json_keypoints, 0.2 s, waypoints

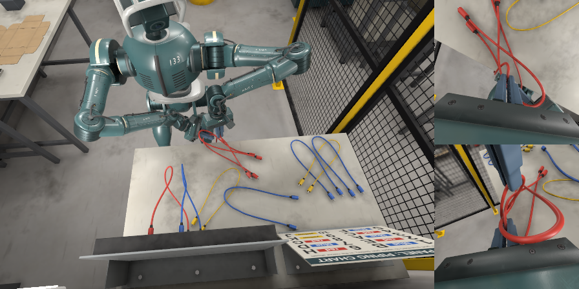R 270 174 45, 17 80 -57, 98 -20 0, 5. L 302 211 111, 14 4 -99, 29 -96 1, 5. Base. Camera 794 185 887, -49 1 -87, 7 100 -2
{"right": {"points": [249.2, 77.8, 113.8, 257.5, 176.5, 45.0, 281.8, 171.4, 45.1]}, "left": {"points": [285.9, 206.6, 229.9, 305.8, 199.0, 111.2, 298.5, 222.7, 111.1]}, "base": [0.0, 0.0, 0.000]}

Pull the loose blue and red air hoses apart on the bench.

{"right": {"points": [249.3, 77.8, 113.9, 259.7, 176.0, 45.0, 279.6, 171.9, 45.1]}, "left": {"points": [287.5, 208.3, 239.1, 305.7, 202.7, 120.2, 299.9, 221.8, 120.1]}}
